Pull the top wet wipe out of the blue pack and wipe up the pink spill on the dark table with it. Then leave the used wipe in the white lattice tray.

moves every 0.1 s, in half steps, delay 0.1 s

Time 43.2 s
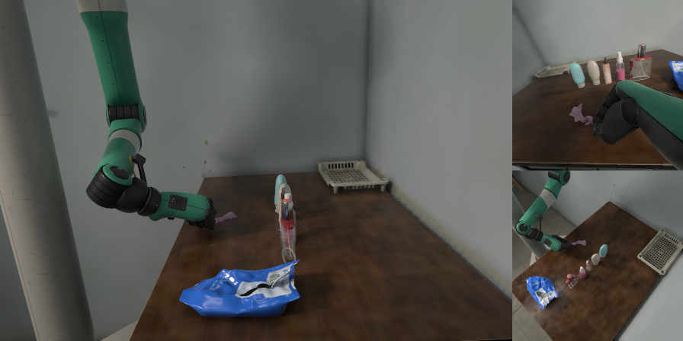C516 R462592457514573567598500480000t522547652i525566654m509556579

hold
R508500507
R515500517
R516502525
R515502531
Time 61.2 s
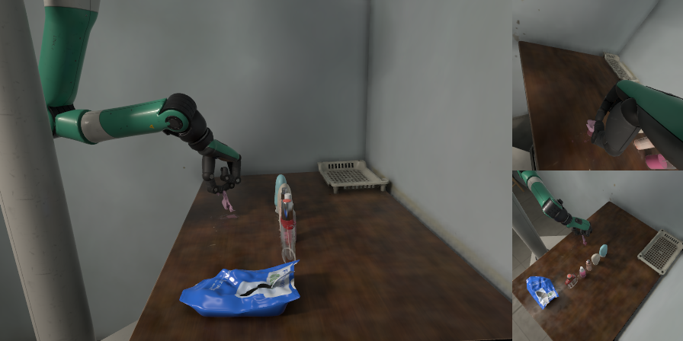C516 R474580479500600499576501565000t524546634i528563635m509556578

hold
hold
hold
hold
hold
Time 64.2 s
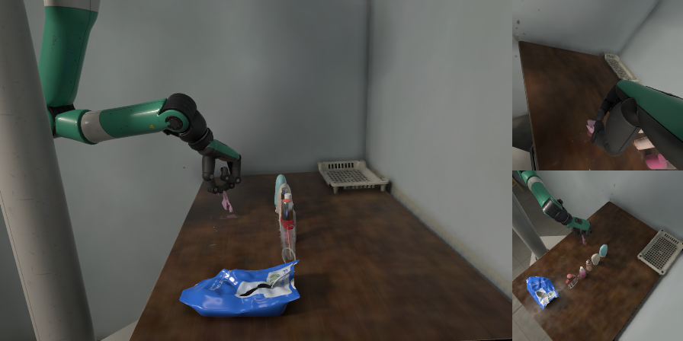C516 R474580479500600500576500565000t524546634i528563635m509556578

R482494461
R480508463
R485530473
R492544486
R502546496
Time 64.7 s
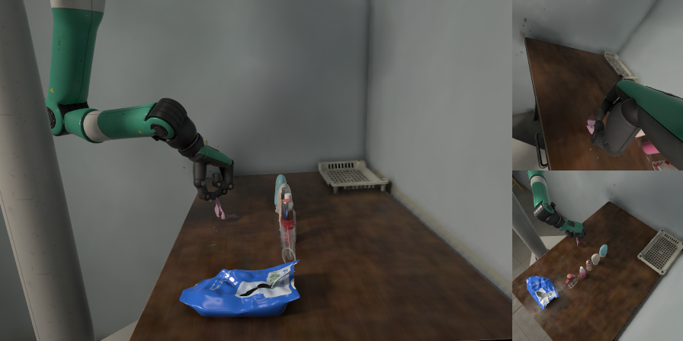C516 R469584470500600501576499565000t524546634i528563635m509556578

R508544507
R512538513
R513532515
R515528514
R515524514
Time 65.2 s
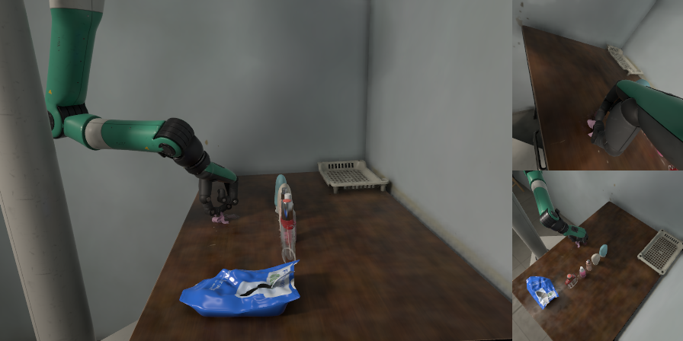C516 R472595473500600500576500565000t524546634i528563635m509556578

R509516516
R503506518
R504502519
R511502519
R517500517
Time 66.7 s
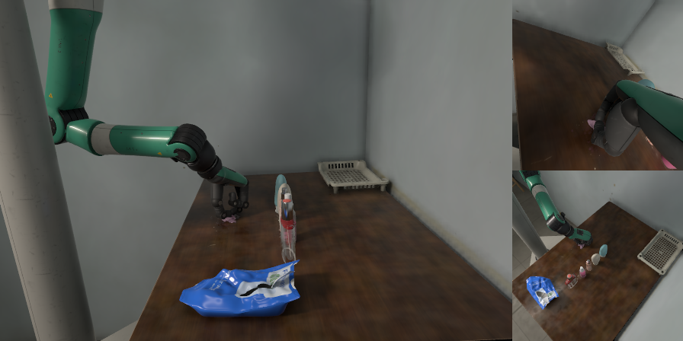C516 R478597476500600500576500565000t524546634i528563635m509556578

R492500516
R499498518
R506498518
R515500514
R519500506
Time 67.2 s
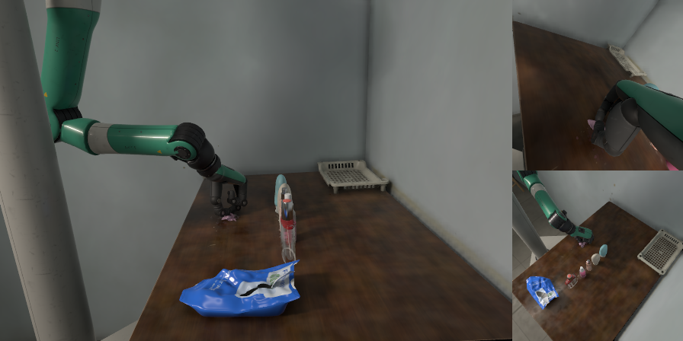C516 R478597480500600500576500565000t524546634i528563635m509556578

R519500496
R519500489
R514500482
R505500479
R496498481
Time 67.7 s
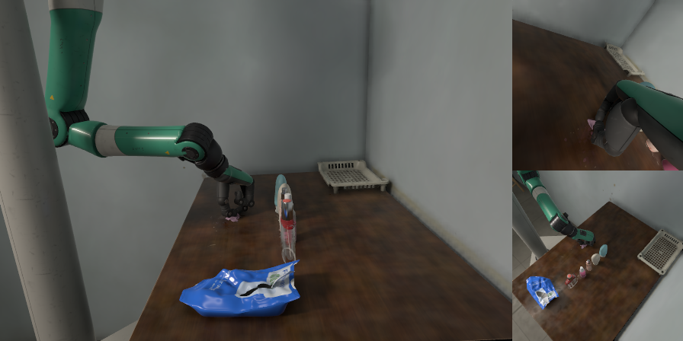C516 R482597477500600500576500565000t524546634i528563635m509556578

R493498483
R488500491
R484500499
R486500505
R490500510
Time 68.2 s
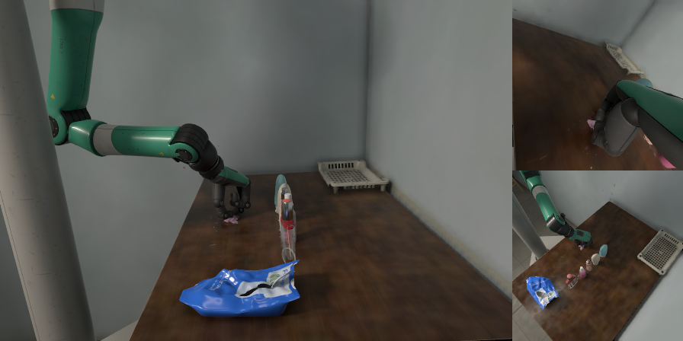C516 R479597475500600500576500565000t524546634i528563635m509556578

R498500514
R506500515
R516500511
R519500506
R519500496
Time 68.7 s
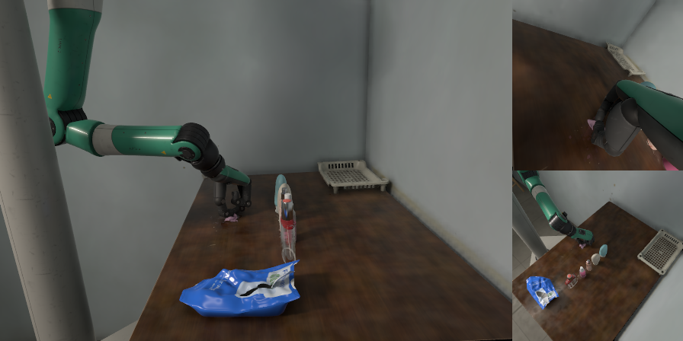C516 R481597478500600500576500565000t524546634i528563635m509556578

R518498487
R511498484
R503500483
R494500485
R486500488
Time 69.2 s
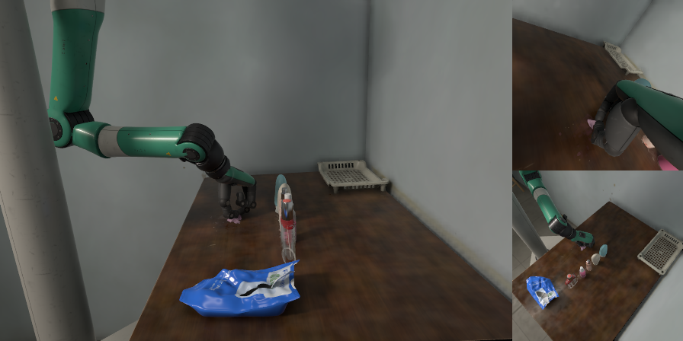C516 R483597475500600500576500565000t524546634i528563635m509556578

R481500494
R478500501
R482500509
R485500516
R493500518
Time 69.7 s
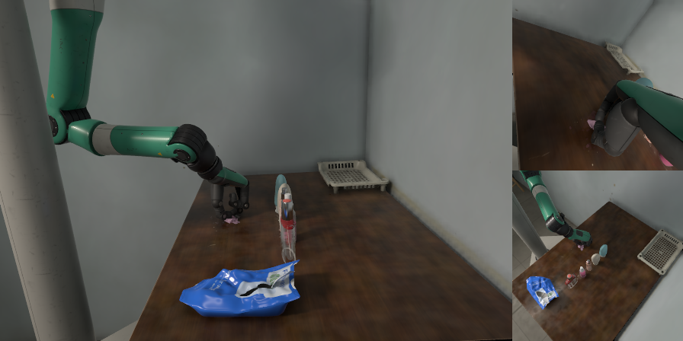C516 R478597475500600500576500565000t524546634i528563635m509556578

R500500520
R509500516
R512498509
R513498501
R512500493
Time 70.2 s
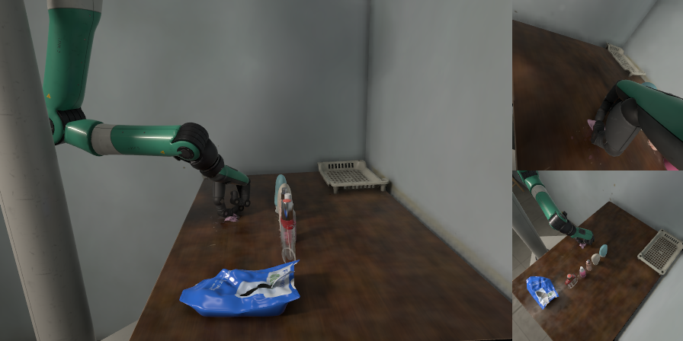C516 R480597479500600500576500565000t524546634i528563635m509556578

R508500487
R502498486
R500486490
R499472496
R498456504
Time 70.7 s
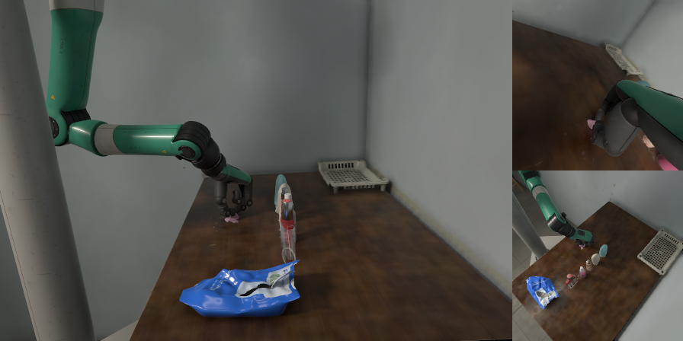C516 R481595476500600500576500565000t524546634i528563635m509556578

R497442510
R493436515
R491436519
R490442520
R489454518
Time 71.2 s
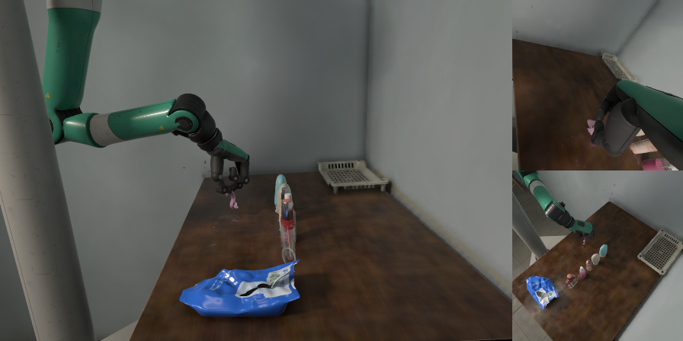C516 R479579479500600500576500565000t524546634i528563635m509556578

R492474513
hold
hold
hold
hold
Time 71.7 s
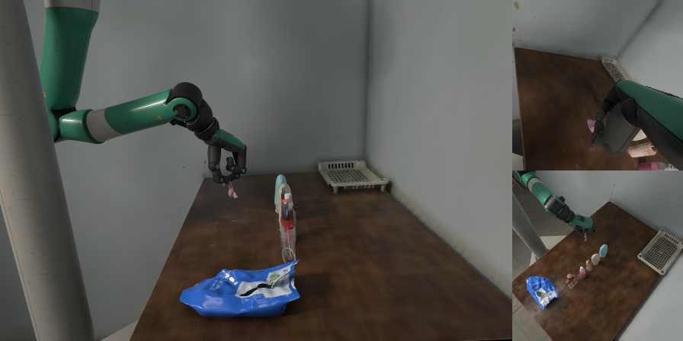C516 R478574482500600500576500565000t524546634i528563635m509556578

hold
hold
hold
hold
hold
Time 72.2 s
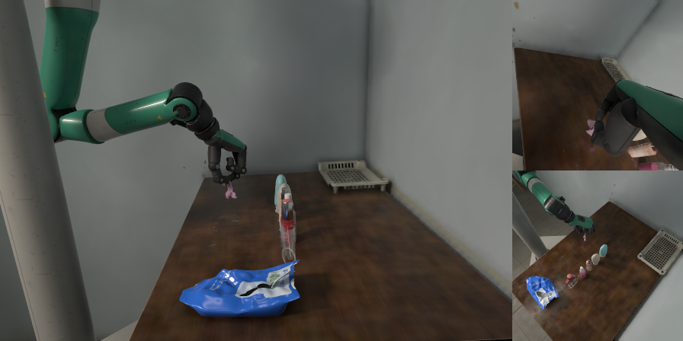C516 R478574481500600500576500565000t524546634i528563635m509556578

hold
hold
hold
hold
hold
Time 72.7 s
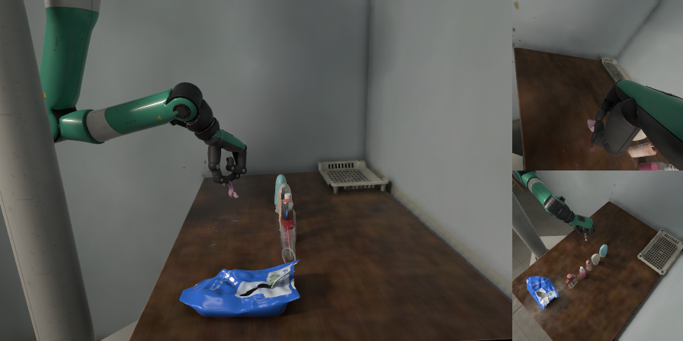C516 R478574481500600500576500565000t524546634i528563635m509556578

hold
hold
hold
hold
hold
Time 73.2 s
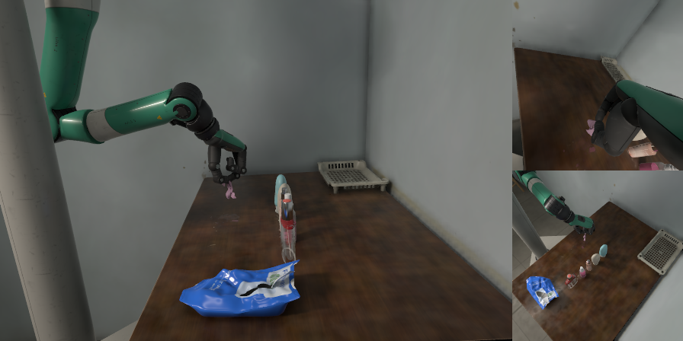C516 R478574481500600500576500565000t524546634i528563635m509556578

hold
hold
hold
hold
hold
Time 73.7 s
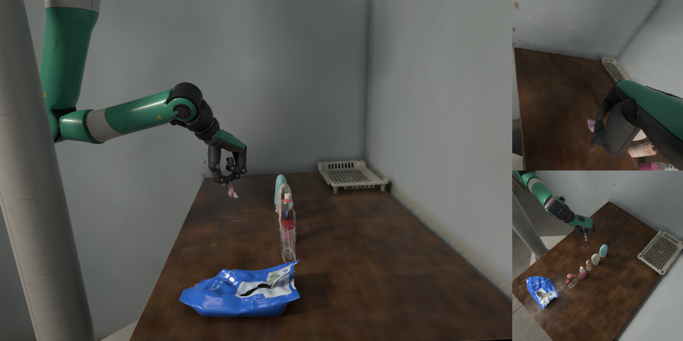C516 R478574481500600500576500565000t524546634i528563635m509556578

hold
hold
hold
hold
hold
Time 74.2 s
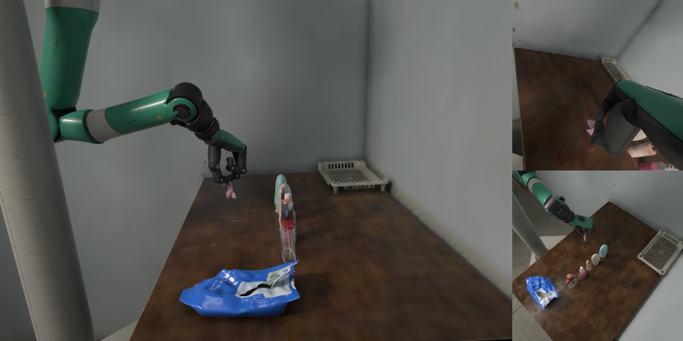C516 R478574481500600500576500565000t524546634i528563635m509556578

hold
hold
hold
hold
hold
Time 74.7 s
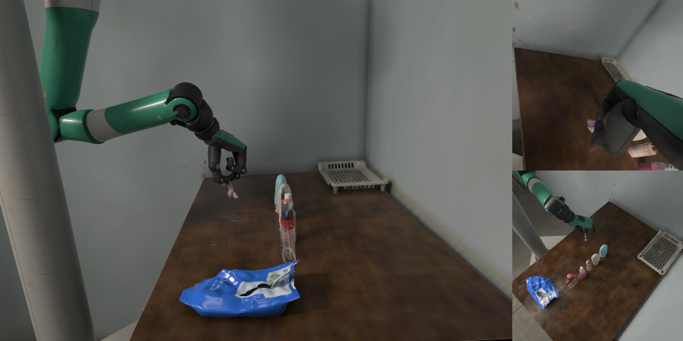C516 R478574481500600500576500565000t524546634i528563635m509556578

hold
hold
hold
hold
hold
